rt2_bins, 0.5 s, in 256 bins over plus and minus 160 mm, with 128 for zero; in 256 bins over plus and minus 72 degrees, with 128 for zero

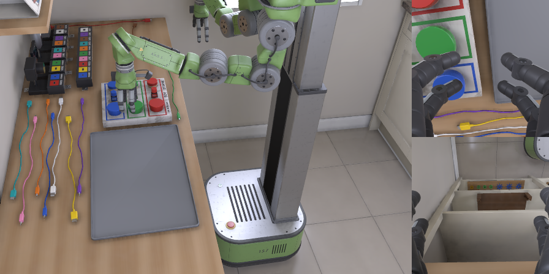R 188 -543 16, 0 0 -100, 0 100 0, 126, tips 18 -74 147, 18 74 147, -18 74 147, -18 -74 147. L 557 100 108, 0 0 -100, 14 99 0, 44, tips 18 30 146, 18 -30 146, -18 -30 147, -18 30 146. Base. Camera 551 1483 1157, -15 -74 -66, -98 17 3

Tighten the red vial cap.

0 128 128 128 128 128 128 0 128 128 128 128 128 128 128 128 128 128 128 128 79 55 124 128 128 173 167 128 128 128 128 128 128 128 128 128 128 128 128 128 128 128
